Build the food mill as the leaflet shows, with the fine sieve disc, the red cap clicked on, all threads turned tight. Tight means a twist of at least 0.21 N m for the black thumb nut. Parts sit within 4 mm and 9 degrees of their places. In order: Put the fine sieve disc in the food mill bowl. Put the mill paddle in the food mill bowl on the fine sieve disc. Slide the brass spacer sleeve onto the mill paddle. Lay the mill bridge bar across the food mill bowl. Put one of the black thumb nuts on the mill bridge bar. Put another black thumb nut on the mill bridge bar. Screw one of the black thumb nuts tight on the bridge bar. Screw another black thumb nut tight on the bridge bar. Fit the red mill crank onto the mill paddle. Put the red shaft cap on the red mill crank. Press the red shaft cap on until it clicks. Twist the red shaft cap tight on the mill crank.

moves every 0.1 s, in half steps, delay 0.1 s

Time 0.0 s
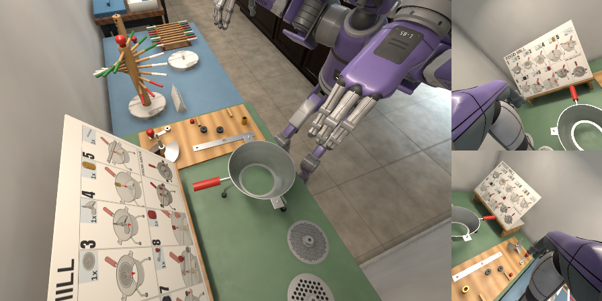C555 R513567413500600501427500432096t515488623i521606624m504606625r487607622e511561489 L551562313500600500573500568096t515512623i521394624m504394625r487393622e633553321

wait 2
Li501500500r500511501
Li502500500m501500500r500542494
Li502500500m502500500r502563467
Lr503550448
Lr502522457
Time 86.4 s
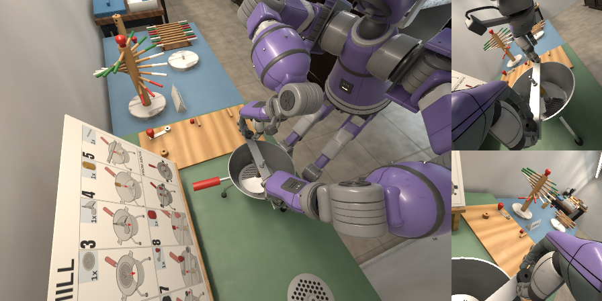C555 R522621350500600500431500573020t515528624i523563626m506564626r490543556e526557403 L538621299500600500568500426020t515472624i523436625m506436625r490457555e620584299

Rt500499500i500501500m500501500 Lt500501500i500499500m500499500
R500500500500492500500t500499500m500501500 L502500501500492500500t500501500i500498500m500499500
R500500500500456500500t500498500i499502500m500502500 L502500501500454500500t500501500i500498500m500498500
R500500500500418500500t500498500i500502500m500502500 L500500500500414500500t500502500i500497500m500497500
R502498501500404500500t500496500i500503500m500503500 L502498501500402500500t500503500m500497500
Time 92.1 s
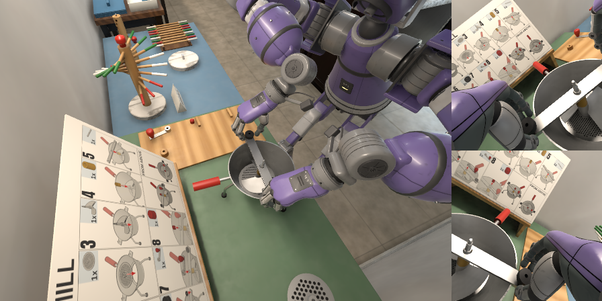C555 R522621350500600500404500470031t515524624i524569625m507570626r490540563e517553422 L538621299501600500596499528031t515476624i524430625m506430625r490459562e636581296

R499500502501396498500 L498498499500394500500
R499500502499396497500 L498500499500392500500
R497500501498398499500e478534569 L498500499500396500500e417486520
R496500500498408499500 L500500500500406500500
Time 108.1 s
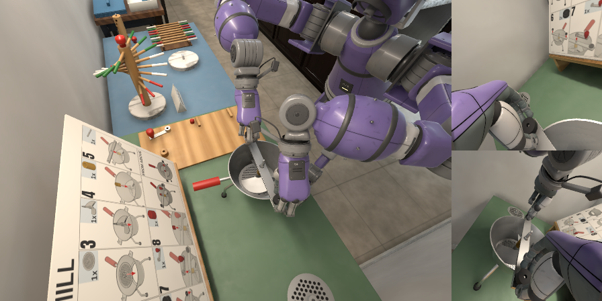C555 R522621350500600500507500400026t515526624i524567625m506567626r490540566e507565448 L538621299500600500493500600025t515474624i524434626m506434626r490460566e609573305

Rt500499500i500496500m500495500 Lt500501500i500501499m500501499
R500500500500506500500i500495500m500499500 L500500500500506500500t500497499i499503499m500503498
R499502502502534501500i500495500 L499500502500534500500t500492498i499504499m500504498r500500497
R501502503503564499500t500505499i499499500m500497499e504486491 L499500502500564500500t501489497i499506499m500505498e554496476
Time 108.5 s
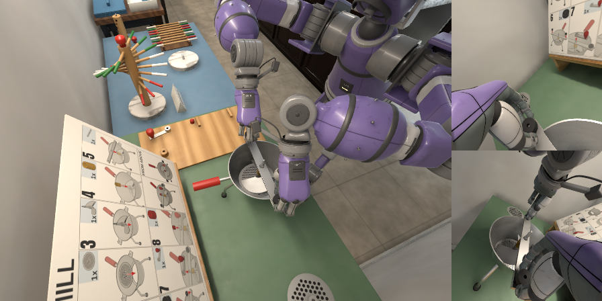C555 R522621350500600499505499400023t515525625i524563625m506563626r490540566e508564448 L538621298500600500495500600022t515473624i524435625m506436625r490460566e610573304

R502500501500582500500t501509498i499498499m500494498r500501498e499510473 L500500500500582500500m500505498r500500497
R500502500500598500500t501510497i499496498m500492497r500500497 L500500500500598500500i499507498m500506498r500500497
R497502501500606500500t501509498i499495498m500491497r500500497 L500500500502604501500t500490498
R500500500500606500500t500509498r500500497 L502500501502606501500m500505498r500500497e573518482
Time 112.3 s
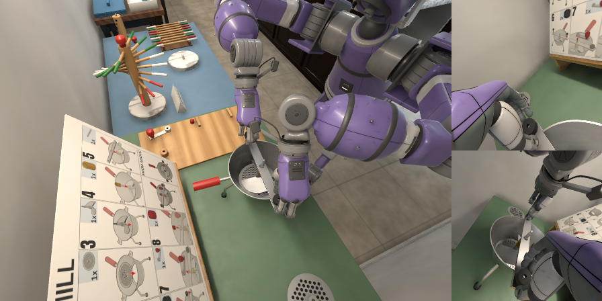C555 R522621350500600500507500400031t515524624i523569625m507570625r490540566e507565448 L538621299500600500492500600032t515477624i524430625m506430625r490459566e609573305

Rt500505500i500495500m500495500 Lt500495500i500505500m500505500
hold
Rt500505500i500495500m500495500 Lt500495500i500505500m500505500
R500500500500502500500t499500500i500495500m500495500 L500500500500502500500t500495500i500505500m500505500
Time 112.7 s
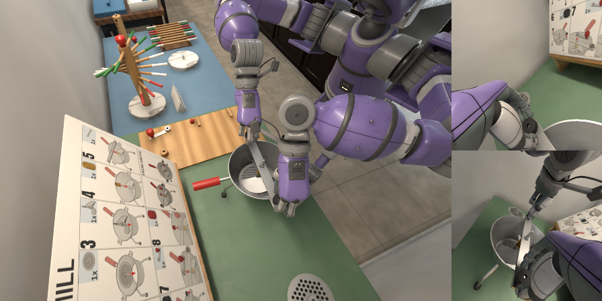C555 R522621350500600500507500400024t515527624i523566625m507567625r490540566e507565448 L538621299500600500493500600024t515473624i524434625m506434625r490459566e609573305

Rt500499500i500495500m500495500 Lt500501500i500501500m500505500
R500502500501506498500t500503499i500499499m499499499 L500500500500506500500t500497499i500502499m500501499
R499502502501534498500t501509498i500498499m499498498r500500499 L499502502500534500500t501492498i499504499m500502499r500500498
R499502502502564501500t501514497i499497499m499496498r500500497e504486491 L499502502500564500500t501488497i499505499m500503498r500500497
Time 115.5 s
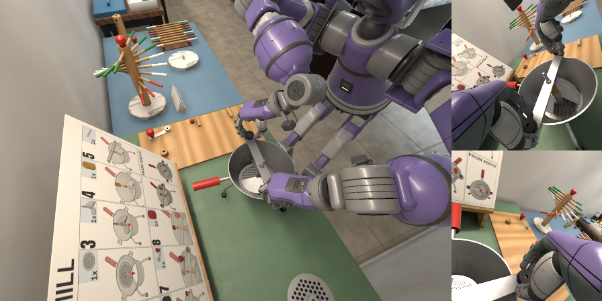C555 R522621350500600500407500536026t515526624i524566625m507567626r490542556e524554408 L538621298501600500593499464026t515474624i524433625m506433625r490458556e630583297

R500500500500406500500t500498500i500503500r500499503 L499500502502406501500t500501500
R500502500500408500500r500499505 L500502500500406500500i500499500m500499500r500501504
R500500500500406500500r500498506 L500500500500404500500m500499500r500501505
R500498500501398498500t500501500r500499506e466514592 L497498501499396502500r500500507e458496506
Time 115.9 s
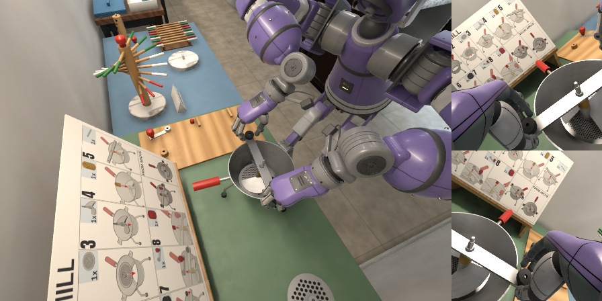C555 R522621350500600500406500467031t515523624i524569625m507570626r490541559e517552423 L538621299501600500595499533030t515476624i524431625m506431625r490459558e636577296

R499500502501394498500r500500505 L498498499499392502500r500501506
R497500501498398499500 L498500499500396500500
R497500501498402499500r500500502e486526546 L498500499501400498500r500501502e417474525
R497500501498412499500e487532540 L500502500501408498500r500500501
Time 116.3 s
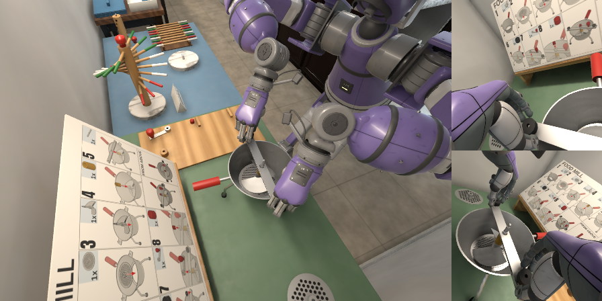C555 R523621351500600501456500410031t515524624i524569625m507570626r490540565e510558442 L538621299499600501545500590030t515476624i524430625m506431625r490460565e624576299

R498500499498418499500e490528522 L500500500498414499500r500500501e425488531
R498502499499442497500e490534507 L500502500499440497500
R497496497498474499500 L500498500501474498500
hold
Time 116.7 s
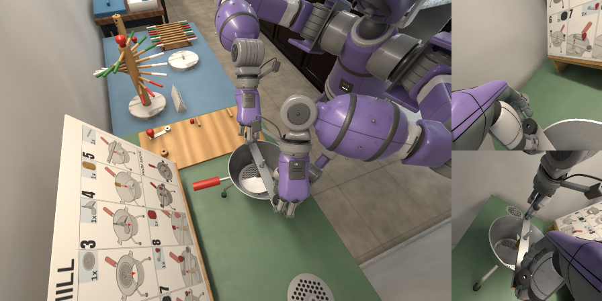C555 R522621350500600500506500400031t515524624i524569625m507570626r490540566e508563447 L538621299500600500493500600030t515476624i524430625m506431625r490460566e610573304

hold
Rt500501500m500499500 Li500501500
R499502502t500505500i500496500m500494500 Lt500495500i500505500m501504500
Rt500505500 Li500505500
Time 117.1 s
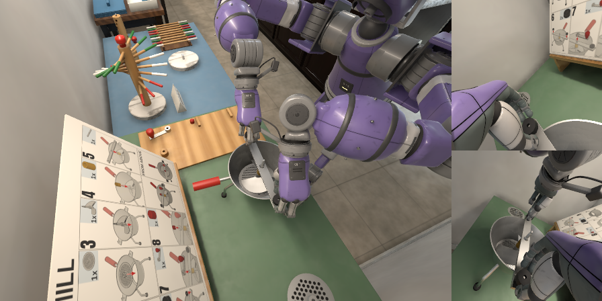C555 R522621350500600499507499400030t515525624i524569625m507569626r490540566e507565448 L538621299500600500493500600030t515476624i524431625m506431625r490460566e609573305

R500500500502502501500t500505500i500496500m500494500 Lt500495500i500505500m500504500
Rt500499500i500496500m500494500 Lt500501500i500506500m500505500
Ri500496500m500499499 L500500500500502500500i500501500
R500500500500506500500i500495500 L500500500500508500500t500497499i500502499m500500499
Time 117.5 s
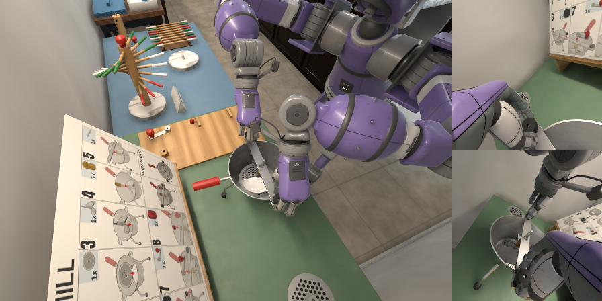C555 R522621350500600500506500400023t515526625i524564625m507564626r490540566e508564447 L538621298500600500493500600023t515474625i524436626m506436625r490460566e609573305

R499502502500534500500t500503499i499500500m500497499 L499500502500534500500t500491498i499503498m500500499r500500499
R501502503501564498500t500508498i499498499m499494499r500500499e504488491 L499500502500564500500t500490498i499505498m500503498r500500497
R502500501500582500500t501511498i499497499m499492498r500500497e500506476 L500500500500582500500t500492499i499506499
R500500500500596500500t501510498i499495498 L500500500500596500500r500500497
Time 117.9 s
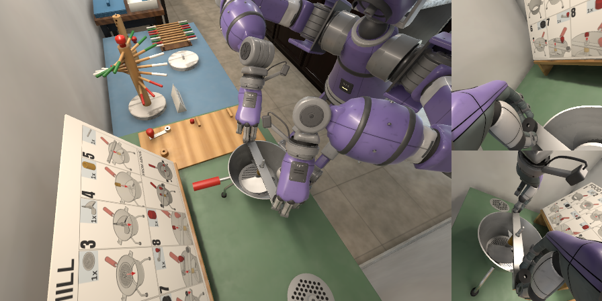C555 R522621350500600501474501403021t515528624i524563625m506564626r490540565e508562447 L538621299500600500526500597021t515471624i524435625m507436625r490460564e615573302

R500500500500606500500t501510498i499494499m500491497r500500497 L500500500502604501500r500500497e587512477
R500500500500608500500t501511497i499494498r500500497 L502500501502606501500t501493498
R500500500500604500500r500500497 L502500501500604500500t501492498i499506498r500500497
R502500501500598500500i499495498r500500497 L499500502500598500500t501491498i499507498m499505499
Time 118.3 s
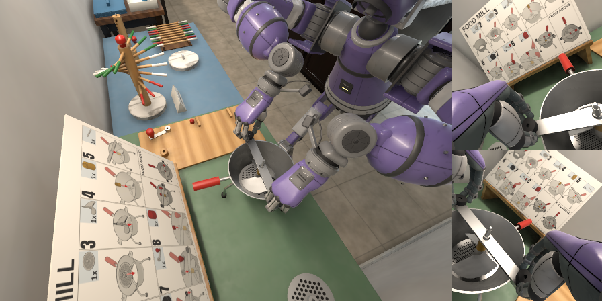C555 R522621350501600500413500450020t515528624i524562625m506563626r490540561e511559433 L538621299501600500587499550021t515471624i524436626m507436625r490460561e632576297

R502500501502594501500i499496499r500501497e539480417 L499500502502594501500t501490497r500499497e511516494
R502500501502594501500 L500500500502594501500i499507498
R502500501500596500500 L500500500499594502500t502489497r500499498
R500502500501596498500r500501498e539502436 L500500500499594502500r500499499
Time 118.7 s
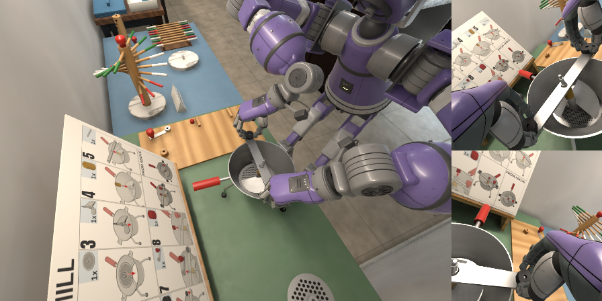C555 R522621350500600500402500520020t515528624i524563625m506563626r490541558e518556415 L538621298500600500598500481020t515471624i524436626m506437625r490459557e635580296

R500502500501598498500e542500440 L499500502500596500500
R503500499500570500500 L501500503500568500500t500489497r499499499
R502500501500528500500r500501499 L501498503500528500500
R502500501500504500500 L501498503
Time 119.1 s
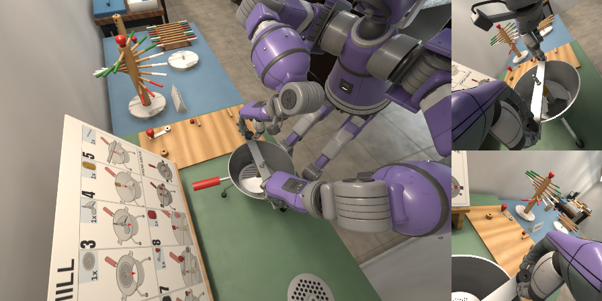C555 R522621350500600500429500571020t515528624i524562625m506564626r490542556e525558403 L538621299500600500573500432020t515472624i524436626m506437625r490457556e623584298

hold
Rt500510498i499496499m500493497 Lt501490498i499506499m500503499
Rt500504500i500498500m500497499 Lt500496499i500502499m500501499
Rt500499500i500501500m500501500 Lt500501500i500499500m500499500
hold
R500500500500496500500t500498500i500502500m500501500 L500500500500498500500t500501500i500498500m500498500
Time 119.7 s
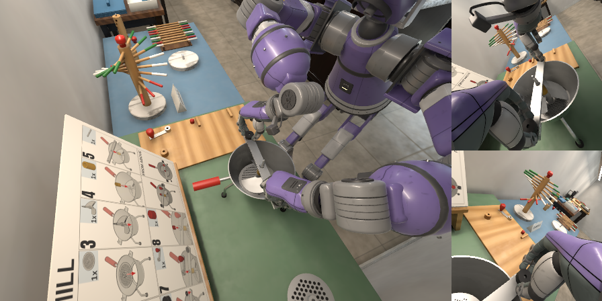C555 R522621350500600500429500571021t515527625i524563626m507565626r490543556e525558403 L538621299500600500573500432022t515473624i524436625m506436625r489457556e623584298

R500500500500464500500t500498500i500502500m500502500 L501500498500466500500t500502500i500497500m500497500
R500500500500422500500t500495500i500505500m500505500r500500501e482476542 L501500498500426500500t500503500i500496500m500496500e562486488
R502500501500404500500t500497500m500505499r500498505 L502498501500408500500i500496500r500500501
R502498501500406500500t500499500m500503499r500497506 L501498503500408500500t501501500m500497500r500502505
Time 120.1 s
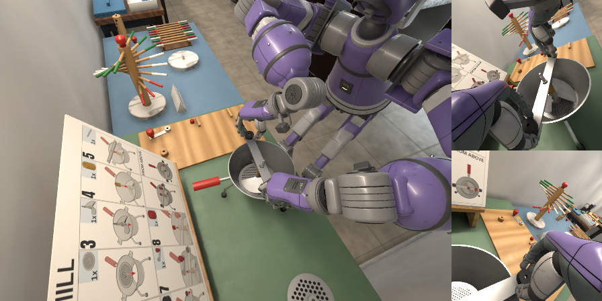C555 R522621350500600500412500547027t515525625i524567626m507568626r490543556e523555407 L538621298501600500589500454028t514475624i524433626m506433625r489457556e629583297

R500500500498408499500r500498506 L499500502500408500500r501501505
R498500499498406499500r500500505 L499500502500406500500m501499500r501501505
R499500502500408500500r500500504e467504581 L500500500499406502500r500501505
R499500502500402500500 L498500499499400502500r500501505
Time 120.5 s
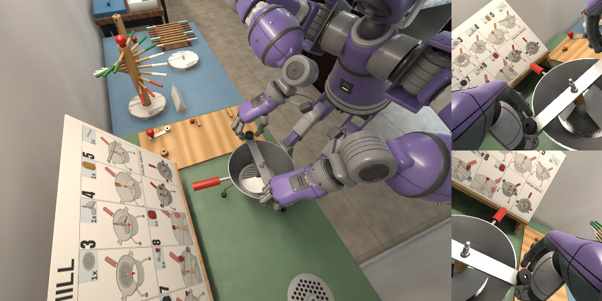C555 R522621350500600500403500477031t515523625i524569626m507570625r490540563e516554423 L538621299501600500598499522031t515477624i524430626m506430625r490459561e636578296

R500500500500398500500m500499500 L498500499502394501500
R497500501500396500500e473532582 L498498499500392500500
R497502501501400498500 L498500499500398500500
R497500501499410497500 L498500499500408500500
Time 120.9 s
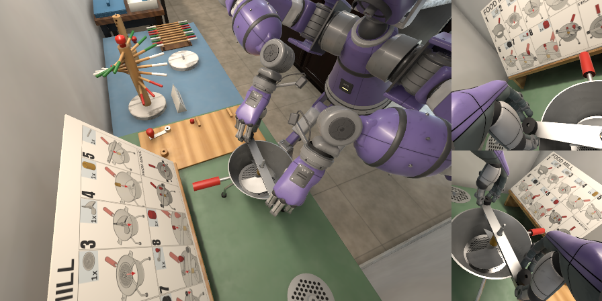C555 R523621350499600501446500416031t515523625i524569626m507570625r490540566e510558441 L538621299500600500554500584031t515477624i524430626m507430625r490460566e625574299

R498500499499416497500e491524525 L500502500501414498500e424494530
R498500499498438499500 L499500502499436497500
R498500499498472499500 L501500503499470497500
L502502501
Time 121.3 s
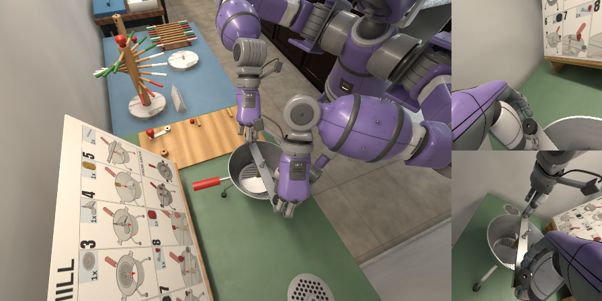C555 R522621351500600500503500400031t515523625i524569626m507570625r490540566e508564448 L538621299499600500496500600031t515477624i524430626m507430625r490460566e610573304

R501500498
R500500500500500500500
hold
R500500500
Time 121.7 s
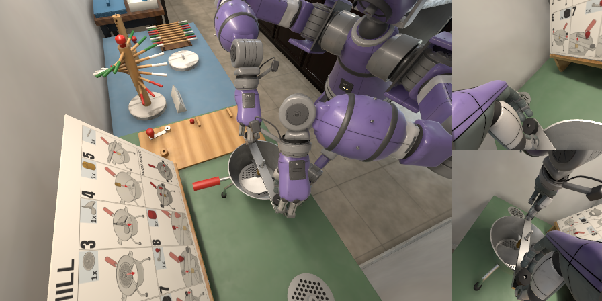C555 R522621350500600500507500400031t515523625i524569626m507570625r490540566e507565448 L538621299500600500493500600031t515477624i524430626m507430625r490460566e609573305

Rt500506500i500494500m500495500 Lt500495500i500506500m500504500
hold
Rt500505500i500494500m500495500 Lt500495500i500506500m500505500
Rt500500499i500494500m500495500 Lt500495500i500501500m500505500
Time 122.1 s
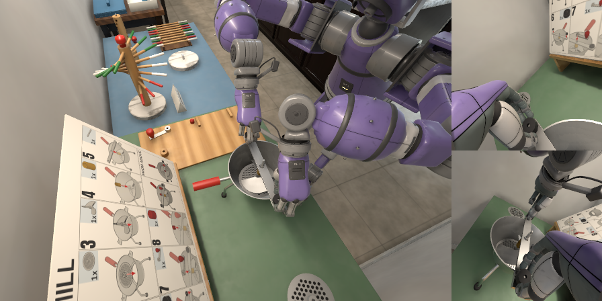C555 R522621350500600500507500400023t515527625i524564626m507565625r490540566e507565448 L538621299500600500493500600024t515473624i524434626m507434625r490460566e609573305

Rt500501500i500498500m500499500 L500500500500502500500t499500500m500505500
R500502500502502501500t500506499i499498499m500498499 Lt500497499i499504499m500501499
R499502502502520501500t501512498i499497498m500496498r500501498 L500500500500520500500t500492497i499506498m500502498r500500498
R499500502500552500500t501514497i499495498m499495498r500500497e504488495 L500500500502552501500t501491498r500500497
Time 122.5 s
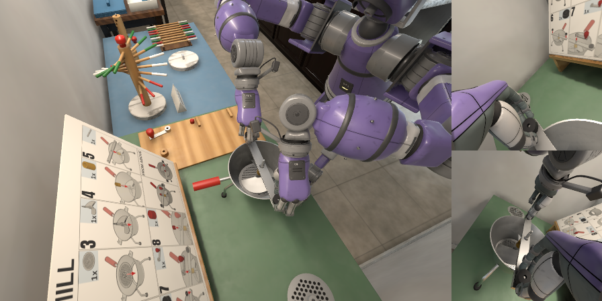C555 R522621350500600500504500400021t515527625i524563626m507564626r490540565e507564447 L538621299500600500496500600022t515472625i524435626m507436625r490460566e609573305

R500500500500576500500i499494498r500500497e498508484 L500500500502576501500r500500497
R501500498500590500500t501511497m499494497r500500497 L500500500500590500500i499506499r500500497
R498500499498602499500r500500497 L500500500500600500500t500492498m499503499r500500497e583512475
R500500500500606500500r500500497 L500500500502604501500t500491498r500500497
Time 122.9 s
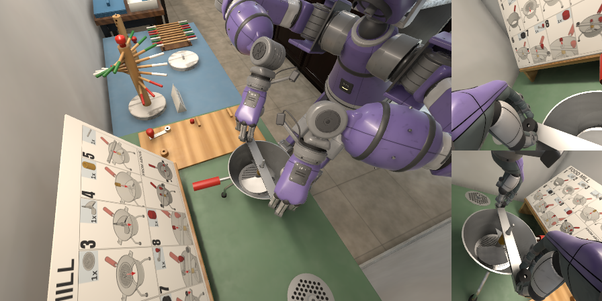C555 R522621350500600501448501415020t515529625i524563625m506565625r490540561e508564443 L538621299501600500553500585021t515471624i524435626m507436625r490460562e622574300

R500500500500604500500 L499500502502604501500t501490497i499507498m500504499r500500497e563516486
R498500499500600500500m500494498r500501497 L499500502499598502500i499508498r500499497
R500500500500594500500e535486415 L500500500499594502500t501490497
R500500500500592500500 L500500500500592500500r500499498
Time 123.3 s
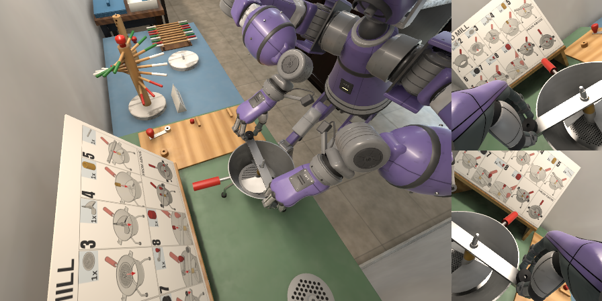C555 R522621350500600500403500476020t515529625i524563625m506565625r490541558e513559426 L538621299500600500597500525020t515471624i524436626m506436625r490459558e635578296

R499500502500590500500r500501499e539488432 L500500500500590500500
R499500502500596500500e546486430 L500500500500594500500
R500500500502600501500e545492437 L500500500500596500500t500489497r500499499
R500500500502582501500r500501499 L499500502500578500500
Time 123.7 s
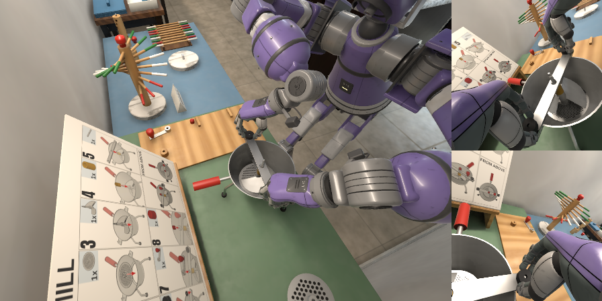C555 R522621350500600500411500545020t514529624i524562625m506565625r490542557e521556410 L538621298500600500591500458020t516471624i524435626m506436625r490458556e632582297

R500500500500542500500 L501500503500542500500
R500500500500512500500 L501498503
Rt506511497 L501498503500502500500
hold
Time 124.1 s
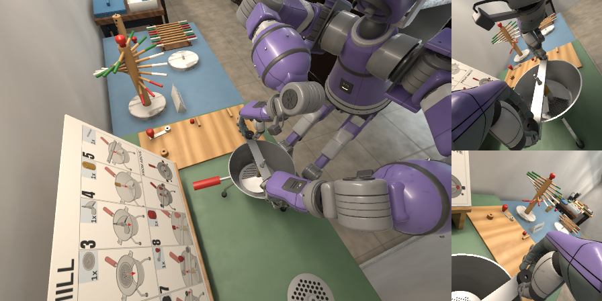C555 R522621350500600501427500568019t512529624i524562625m506565625r490543556e525557403 L538621299500600500576500435020t517471624i524435626m506437625r490457556e624584298

Rt503506499i499498500m500496499 Lt498494499i500504499m500501500
Rt500501500i500499500m500499500 Lt500499500i500501500m500501500
Rt500499500i500501500m500501500 Lt500501500i500499500m500499500
R500500500t500499500i500502500m500502500 Lt500501500i500498500m500498500
R500500500498478499500t500498500i500503500m500502500e496486514 L500500500500482500500t500501500i500498500m500497500
R501500503498434499500t500498500i500503500m500503500 L500500500498440499500t500502500i500497500m500497500
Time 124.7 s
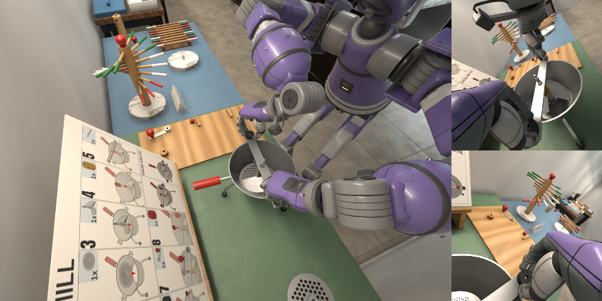C555 R522621350500600500427500568023t511527624i524563625m506567626r490543556e525557403 L538621299500600500576500435024t517473625i524434626m506436625r490457556e624584298

R503498503500406500500t500496500i500504500m500503500 L503500499498410499500t500503500i500497500m500497500
R503498503500402500500m500502500 L502500501499406502500e553476493
R504500502500406500500t501498500i500502500r500499502 L499500502501406503500t499501500i500498500m500498500r500501504
R502500501500410500500t502500500i500502500r500499505e469494571 L499500502502408501500m500498500r500501505
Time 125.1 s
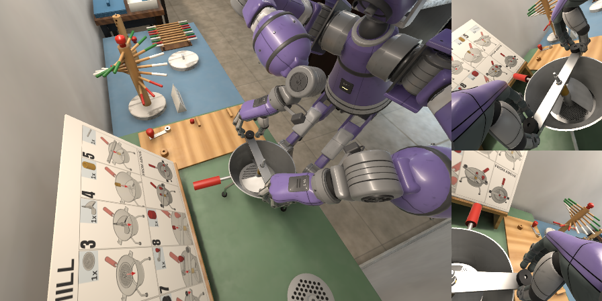C555 R523621351500600500401500514030t511524624i524568625m506570626r490543556e520553414 L538621298500600499599499485030t517476625i524431626m506432625r490457556e635580296

R500500500500410500500t503500500r500497506 L498498499502408501500t498500499i500500499r500501505
R499500502500404500500r500498506 L498500499500402500500t498500499r500501505
R499500502500396500500r500499505 L498502499500394500500t499500500r500501505e442500507
R497500501500398500500e471532586 L498498499500396500500
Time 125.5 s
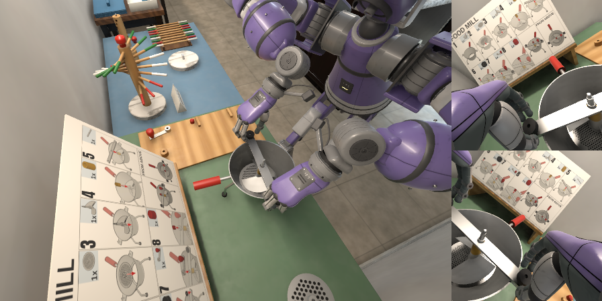C555 R523621351500600501416500446031t514523624i524569625m506570626r490540562e513554431 L538621299500600500585500553031t516476624i524430625m506430625r490459562e633576297

R497502501499404497500r500500502 L500500500500400500500
R498500499499418497500e490522537 L500498500500416500500r500500501e429480523
R496500498498454499500 L500502500501454498500
L500500500499486497500
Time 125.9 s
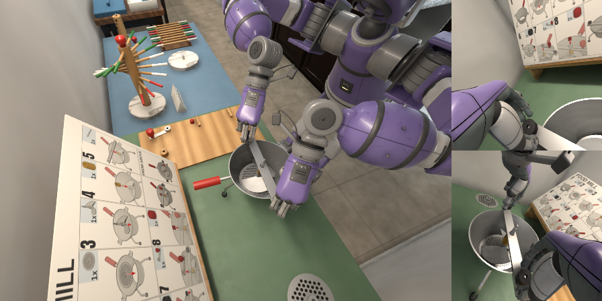C555 R523621351500600501472500404032t514523624i524569625m506570626r490540566e509560446 L538621299499600500529500596031t515476624i524430625m506430625r490460566e618574301

hold
L500500500500500500500
L500500500
hold
R499502502
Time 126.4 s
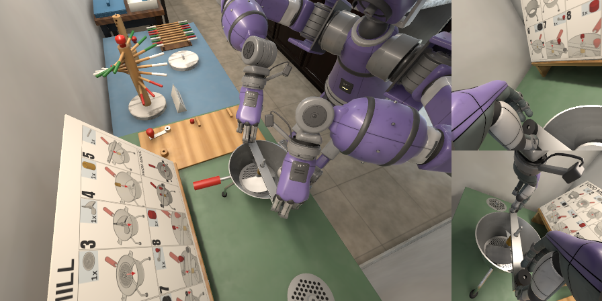C555 R523621351500600500478500403032t514523624i524569625m506570626r490540566e509561447 L538621299500600500522500597031t515476624i524430625m506430625r490460566e616573302

hold
hold
Rt501501500i500499500m500498500 Lt500499500
Rt501505500i500495500m500494500 Lt500495500i500504500m500504500
hold
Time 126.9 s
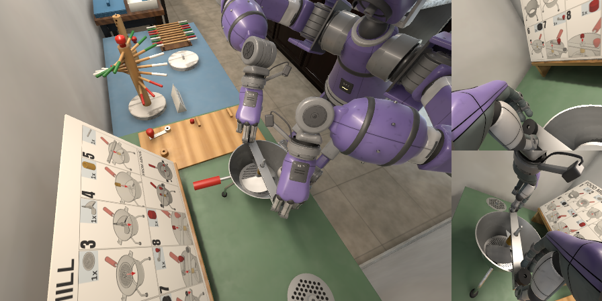C555 R523621351500600500477500403030t515524624i524569625m506569626r490540566e508561447 L538621299500600500523500597030t515476624i524430625m506431625r490460566e616573302

Rt500505500i500495500m500494499 Lt500495500i500504500m500504500
Rt500499500i500495500m500494500 Lt500501500i500504500m500504500
Rt500504499i499497499m500497499 L500500500500508500500i500504500m500504500
Rt501516495i499493497m500493496r500501498 L500502500500544500500i500504500m500505500
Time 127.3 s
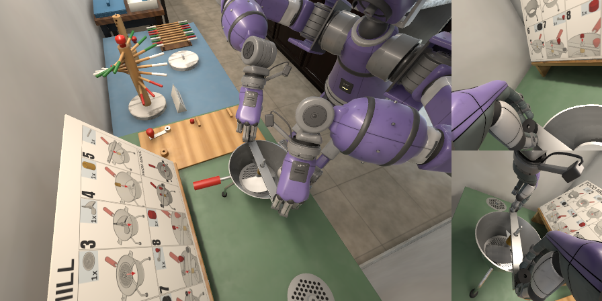C555 R523621351500600500477500403022t515526625i524564626m506563626r490540566e509561447 L538621299500600500523500597023t515474625i524436625m506436625r490460566e616573302

Rt503528491i498489496m499489494r500500497 L500502500500582500500i500504500m500499500
R502500501t503530489i498487495m499487494r500500497 L502500501500598500500t499498500i500501500m500501500e578512482
Ri498486495r500500497 L502500501500596500500t500487497i499505498m500505498r500500499
Rt504528489m500487494r500500497 L500498500500560500500t502477493i498511496m500511496r500500497
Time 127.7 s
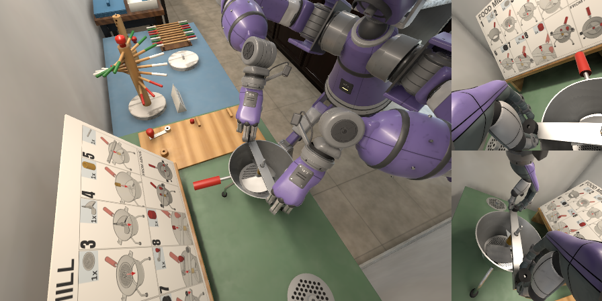C555 R523621351500600500477500403018t514530624i524563625m506563625r490540563e508561447 L538621299500600500574500567022t515474625i524437626m506437625r490460566e628575298

Rr500500497 L500498500502520501500t502470489i497515494m499514493
Rr500501497 Lt500474491i498513496m499512495r500500497
Lt500472489i498514495m500513494r500500497
Rr500501498
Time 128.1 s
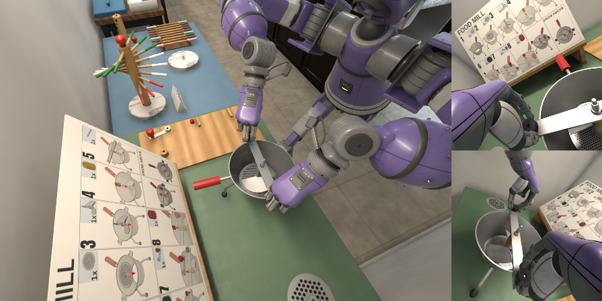C555 R523621351500600500477500403018t514530624i524563625m506563625r490541559e508561447 L538621299500600500585500553018t517472624i524438625m505439625r490460562e633577297

Lr500500497
Rt505528489r500501498 L499498502500520500500t499472490
L499498502500554500500r500499497
L499498502499556502500e519504497
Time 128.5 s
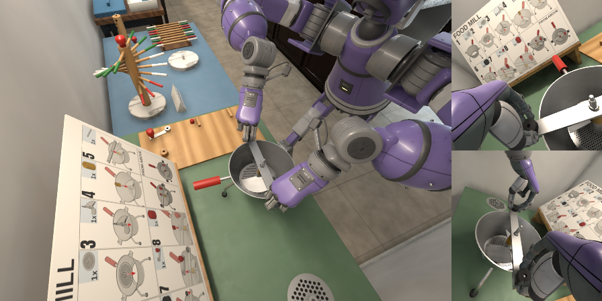C555 R523621351500600500477500403018t515530624i524563625m506563625r490542556e508561447 L538621299500600500590500544018t517472624i524438625m507438625r490459559e634577297

L499498502499530502500
Lt497472489r500499498
hold
hold
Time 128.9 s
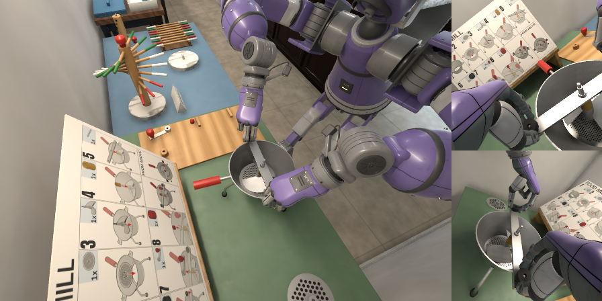C555 R523621351500600500477500403018t515530624i524563625m507562625r490542556e508561447 L538621298500600500597500525018t518471624i524438625m507439625r490458556e636578296

L501498503501536498500
L501498503501566498500
L499498502502548501500
Lt495473489r500499500
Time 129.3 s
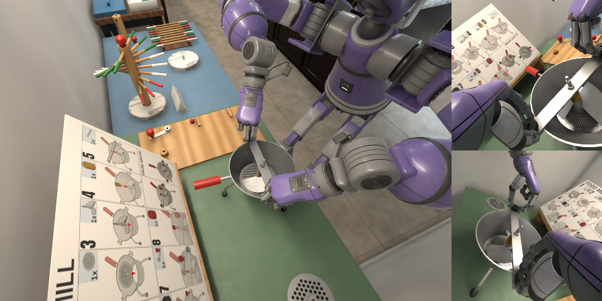C555 R523621351500600500478500403018t515529624i524563625m507562625r490542556e508561447 L538621298500600500600500497018t519471624i524438625m506439625r490458556e636580296

hold
hold
R500500500500540500500e500506480 L501498503t493472489
R501500498500580500500
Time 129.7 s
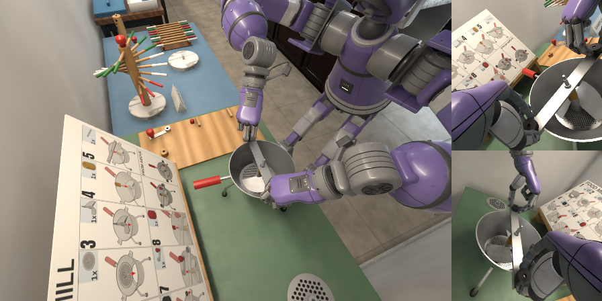C555 R523621351500600500474500404018t515530624i524563625m507562625r490542556e508561447 L538621298500600501600500494018t520471624i524438625m506439625r490457556e635580296

R499500497500596500500
R499498497500602500500t508529489m499487495r500501500 Lt492473489
R498498499499570502500
hold
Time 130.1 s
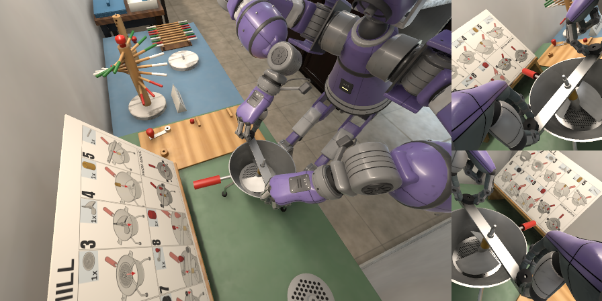C555 R523621351501600500419501441018t510529624i525561624m507564625r490543556e511558435 L538621298500600501600500494018t519471624i524438625m506439625r490457556e635580296

R496498500499508502500t513529488m498484493 Lt491473489
hold
hold
hold
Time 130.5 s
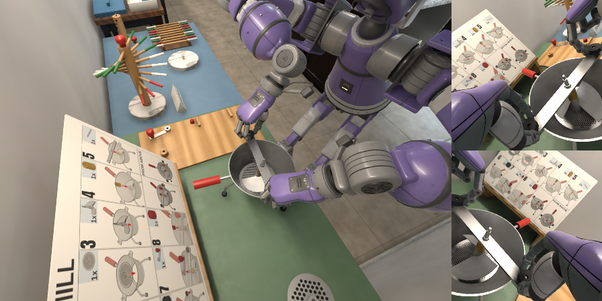C555 R523621351500600500416500446017t514530624i524560624m505564626r490543556e512558432 L538621299500600501600500494018t519471624i524438625m506439625r490457556e635580296

R497500503500536500500 Lt490473489i498514495
R497500501500566500500
R498498499502550501500
hold
